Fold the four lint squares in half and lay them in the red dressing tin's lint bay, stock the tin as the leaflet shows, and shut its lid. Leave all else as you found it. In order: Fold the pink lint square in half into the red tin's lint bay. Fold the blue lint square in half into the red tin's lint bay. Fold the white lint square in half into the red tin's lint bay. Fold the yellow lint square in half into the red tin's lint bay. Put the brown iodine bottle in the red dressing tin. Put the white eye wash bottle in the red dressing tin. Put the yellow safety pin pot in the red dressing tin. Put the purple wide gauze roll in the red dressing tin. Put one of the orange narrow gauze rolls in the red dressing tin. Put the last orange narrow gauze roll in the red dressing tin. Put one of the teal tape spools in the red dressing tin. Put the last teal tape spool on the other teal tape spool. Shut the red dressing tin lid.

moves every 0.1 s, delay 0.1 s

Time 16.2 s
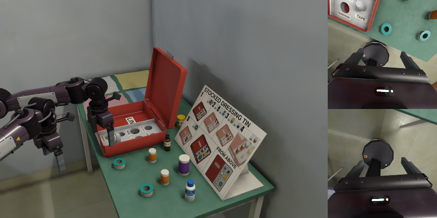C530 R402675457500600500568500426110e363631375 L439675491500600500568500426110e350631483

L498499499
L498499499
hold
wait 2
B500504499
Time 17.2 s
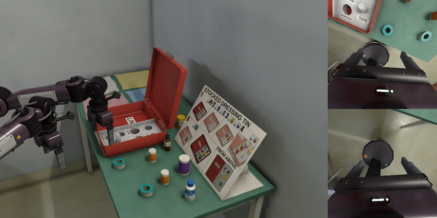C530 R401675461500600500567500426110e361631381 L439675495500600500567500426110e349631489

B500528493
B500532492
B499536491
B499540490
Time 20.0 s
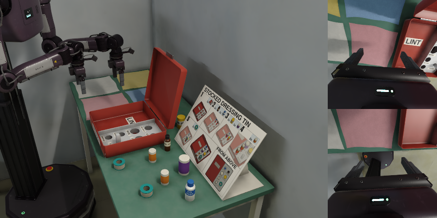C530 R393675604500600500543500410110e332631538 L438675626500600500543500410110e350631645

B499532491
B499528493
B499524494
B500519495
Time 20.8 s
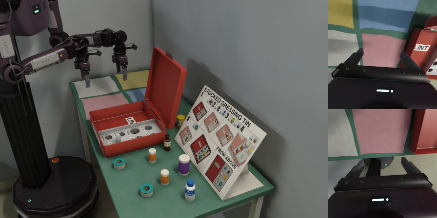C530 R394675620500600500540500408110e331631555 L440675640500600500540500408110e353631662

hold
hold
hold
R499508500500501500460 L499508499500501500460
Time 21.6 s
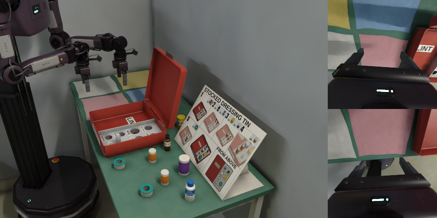C530 R394686619500600499537500407085e332631553 L440686638500600500537500407093e353631663

R497537500501503500500 L500536495500503499467
R497537500 L500536496500502499500
R497536500500502499500 L499535496500502500500
R498531500 L499531498
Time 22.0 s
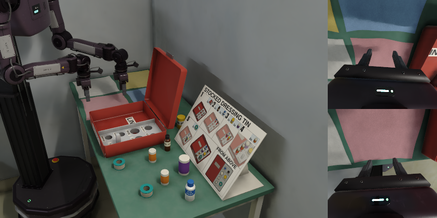C530 R393703619500600500534500406060e334631553 L440703636499600500534501406060e357631665

R499526499 L499526499
R499519500 L499519499
R499513500 L498514500
R499509500 L499509500
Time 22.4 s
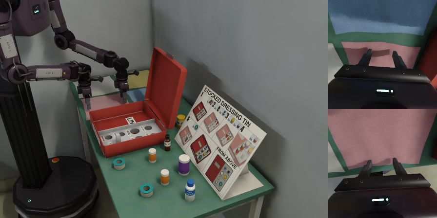C530 R393713619500600500533499406060e336631554 L440713636499600500533501406060e359630665

R499506500 L499505499
R499504500 L499503499
R499503499 L499503500
R499503499 L500502500
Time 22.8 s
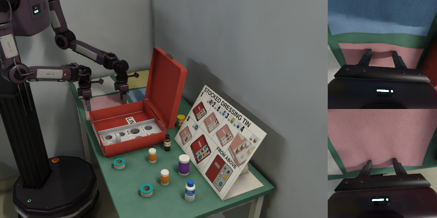C530 R393715620500600500533500406060e336631554 L440715636500600500533501406060e360630665

R499502499 L499502499
R499502500 L499501499
L499501500
hold
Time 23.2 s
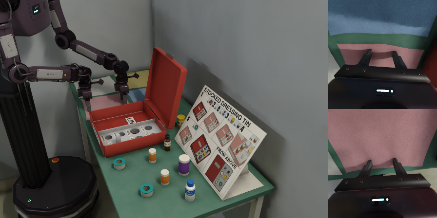C530 R393715619500600500533500406060e336631555 L440716636500600500533500406060e360630665

R499502499500500500500
hold
hold
R499502500500500500492 L499501500500500500491
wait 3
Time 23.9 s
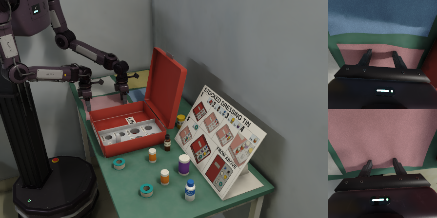C530 R393715619500600500533500406060e336631555 L440716636500600500533500406060e360630665

hold
R499502499
R499502499500500500493 L499501500500500500495
hold
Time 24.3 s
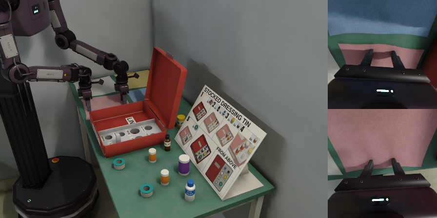C530 R393715620500600500533500406047e336631555 L440716636500600500533500406047e360630665

hold
hold
R499502499500500500493 L498501500500500500492
hold
hold
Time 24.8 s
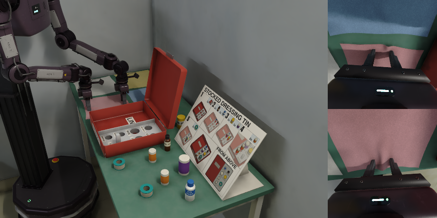C530 R393715620500600500534500406041e336631555 L440716636500600500533500406040e360630665

hold
R499502499500500500493 L499501500500500500494
hold
hold
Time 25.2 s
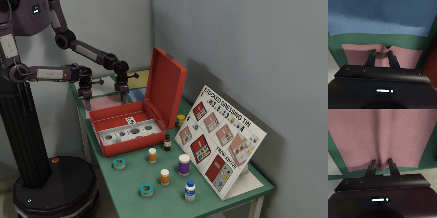C530 R393715619500600500534500406035e336631555 L440716636500600500533500406035e360630665

hold
R498502499500500500493 L499501500500500500493
hold
hold
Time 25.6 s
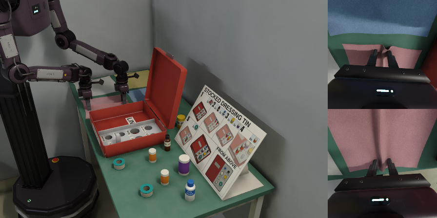C530 R393715619500600500534500406029e336631555 L440716636500600500533500406029e360630665

hold
R498502500500500500493 L498501500500500500494
hold
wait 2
R499502499500500500493 L499501500500500501493
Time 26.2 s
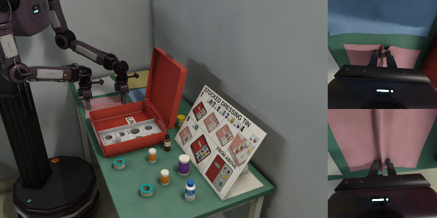C530 R393715620500600500534500406023e336631555 L440716636501600500533500406023e360630665

hold
L499501500500500500500
hold
R498502499500500500493 L498501500500500500493
hold
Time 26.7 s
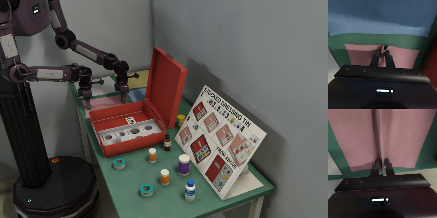C530 R393715619500600500534500406012e336631555 L440716636500600500533500406011e360630665

hold
hold
R498502499500500500494 L499501500500500500494
R498502499500500500494 L499501500500500500494
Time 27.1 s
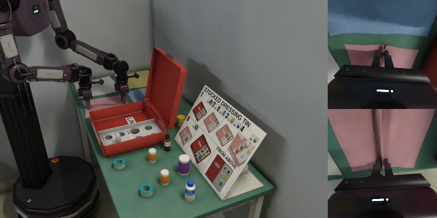C530 R393715620500600500534500406003e336631555 L440716636500600500533500406003e360630665

hold
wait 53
R498496499 L498494501
R498488499 L498487501
R499478500 L500477500
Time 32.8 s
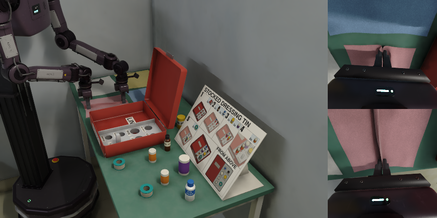C530 R393714619500600500534500406003e335631554 L440714636500600500533500406003e359630665

R499471500 L499471500
R499469500 L499469500
R499470500 L500469500
R501470499 L501469500
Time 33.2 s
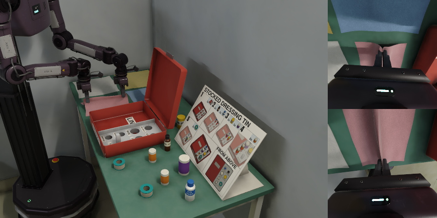C530 R393701620500600500534500406003e333631553 L440702636500600500533500406003e355631665

R504469498500499500500 L503469500500499500500
R506469498500498500500 L505469501500498500500
R507470498500498500500 L506469501500497500500
R507470498500498500500 L506469502
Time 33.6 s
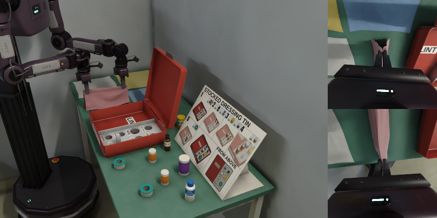C530 R395688619500600500535500406003e332631554 L442688636500600500535499406003e355631663

R507470498500497500500 L506470502501498500500
R507473498 L505473501501498500500
R505478498499498500500 L504477501500498500500
R504483499 L503483501
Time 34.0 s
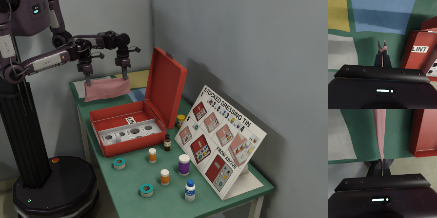C530 R399676618500600500538500408003e333631557 L445675637500600500538500408003e358630661

R502488499 L501488500500499500500
R500493499500500500500 L500493500
hold
hold
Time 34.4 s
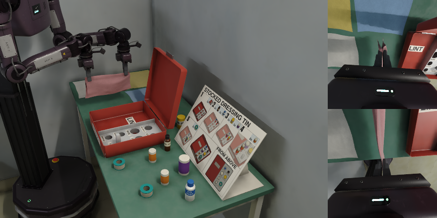C530 R400671618500600500539500408003e333631558 L446671638500600500539500408003e359630660

hold
hold
hold
hold
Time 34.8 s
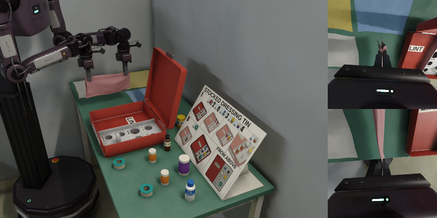C530 R400671618500600500539500408003e333631558 L446671638500600500539500408003e359630660

R499500499
hold
hold
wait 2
B501499500
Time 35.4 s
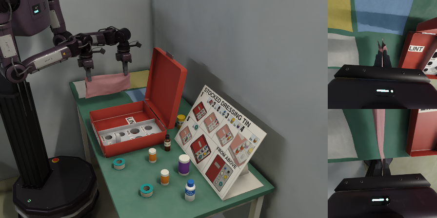C530 R400671618500600500539500408003e333631558 L446671638500600500539500408003e359630660

B505493500
B511482500
B518470500
B525460500
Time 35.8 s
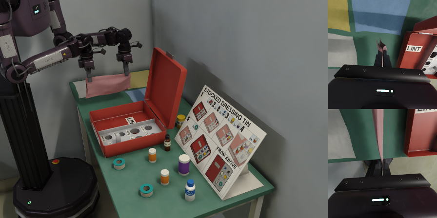C530 R403671611500600499539499408003e337631550 L449671631500600499540499408003e363630652

B529454500
B531450500
B531450500
B530453500
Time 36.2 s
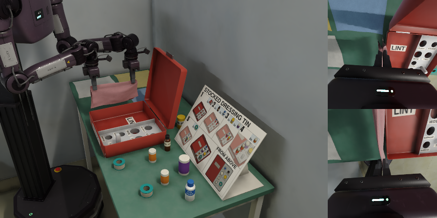C530 R415671586500600500539500408003e348631527 L461671606500600500539500408003e374630629

B526459500
R498499502 B521467500
B514478500
B506490500
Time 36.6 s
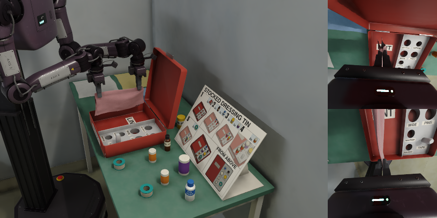C530 R423671570500600500539500408003e356631511 L469671590500600500539500408003e381630613

hold
hold
hold
hold
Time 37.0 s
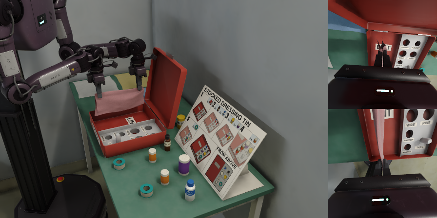C530 R422671571500600500540500408003e356631510 L468671591500600500540499408003e381630613

hold
hold
hold
hold
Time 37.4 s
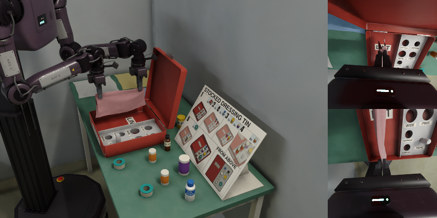C530 R423671570500600500539500408003e356631510 L469671590500600500539500408003e382630613

hold
hold
hold
hold
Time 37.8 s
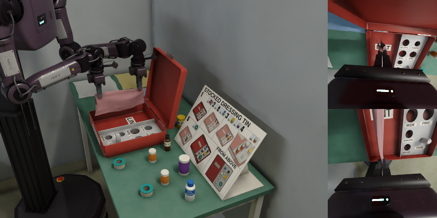C530 R422671571500600500539500408003e356631510 L468671590500600500539500408003e382630613

hold
hold
hold
hold
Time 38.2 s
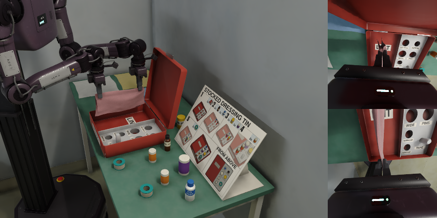C530 R422671571500600500539500408003e356631510 L468671590500600500539500408003e382630613

hold
hold
hold
hold
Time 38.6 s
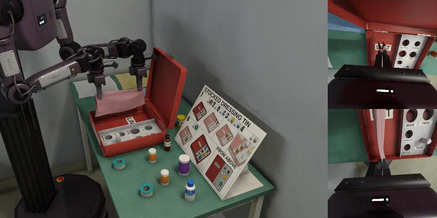C530 R422671570500600500539500408003e356631510 L468671590500600500539500408003e382630613

hold
hold
hold
hold
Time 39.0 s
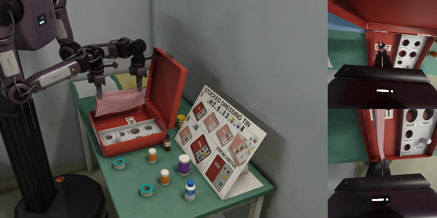C530 R422671571500600500539500408003e356631510 L468671590500600500539500408003e382630613

hold
hold
hold
hold
R496504504 L496503504
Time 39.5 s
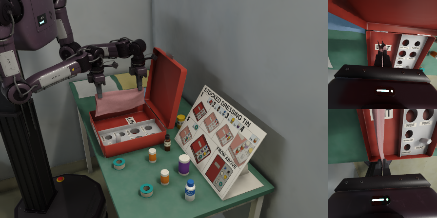C530 R422671571500600500539500408003e356631510 L468671590500600500539500408003e382630613

R493509509 L493509509
R490514515 L490514515
R488517519 L488517519
R488519521 L488519522
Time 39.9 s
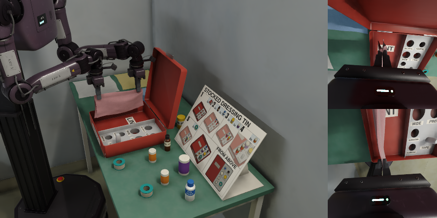C530 R419677577500600500539500408003e358631511 L465677597500600500540500408003e376631615

R489519521 L489519521
R492517515 L492517515
R495514508 L495514509
R497510503 L498510503
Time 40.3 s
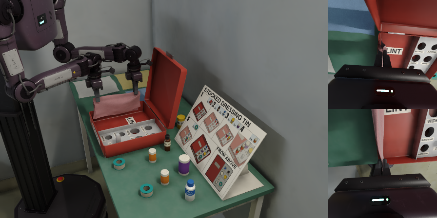C530 R416685584500600499539499408003e360631512 L462685604500600500539500408003e372631617

R498507500 L498507500
R498505499 L499505499
R499504498 L499504499
R500506497 L500505497
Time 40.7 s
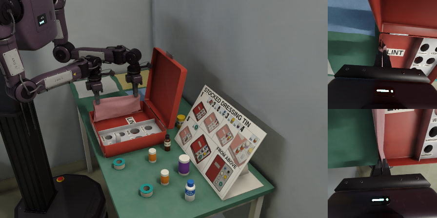C530 R416688584500600500539500408003e360631512 L461688604500600500539500408003e372631618

R501508494 L501507494
R503509490502500501500 L503509490502500501500
R504509487504500501500 L505509487504500501500
R504510486504500501500 L506509486504500501500
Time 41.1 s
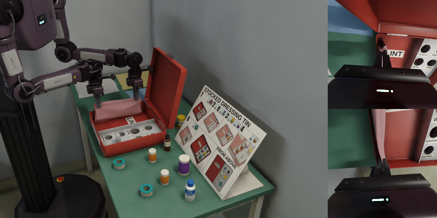C530 R417692580499600503539503408003e358631511 L463692600499600503539503408003e376631619

R505510486504500502500 L505509486503500501500
R505511486504500502500 L504510486503500502500
R504511487504500501500 L505511487504499502500
R504512487504500501500 L505512487504500501500
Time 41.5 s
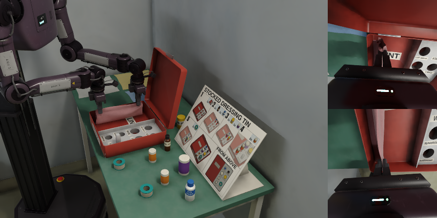C530 R420697574496600509539509409003e353631511 L466697594496600508540509409003e383630619

R504513486504500502500 L505512486504500501500
R505513486503500502500 L505512486504500501500
R504512487503500501500 L505512486504500501500
R504513487504500501500 L504512487503500501500
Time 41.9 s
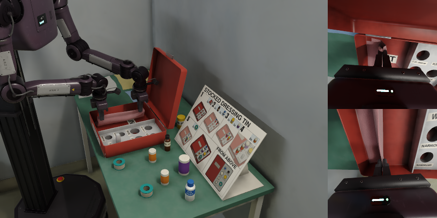C530 R422703569494599514539516409003e351631513 L468703588494599515539516410003e391628617

R505513487504500501500 L504512486503500501500
R505513487504500502500 L505513487504500502500
R504513487504500502500 L505513487504500502500
R504512488503500501500 L504511488503500501500
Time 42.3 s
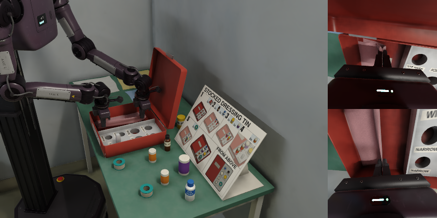C530 R425709563491597521539522411003e351631516 L471710583491597521539523411003e401624611

R503510490502500501500 L503509490502500500500
R502507493502500501500 L502507493502500500500
R501504495502500500500 L501504495
R500502497 L500501498501500500500
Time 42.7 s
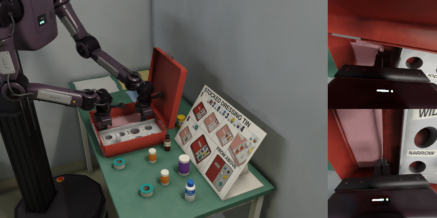C530 R426713559490597524538526411003e352631517 L472713579490597523539526411003e406620606

hold
hold
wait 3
R500500500
hold
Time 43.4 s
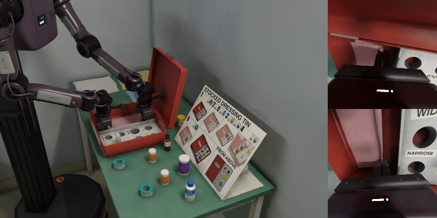C530 R426713559490597524538526411003e352631517 L472713579490597524539526412003e407620605

R500499500
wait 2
R499499501500500500513 L499500501500500500513
hold
R499500500
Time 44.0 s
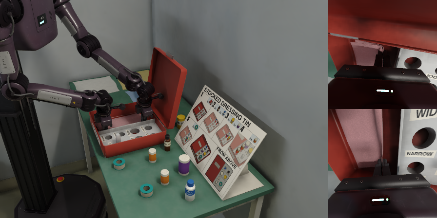C530 R426713559490597524538526411003e352631517 L472713579490596524539526412003e407619605

hold
hold
hold
hold
hold
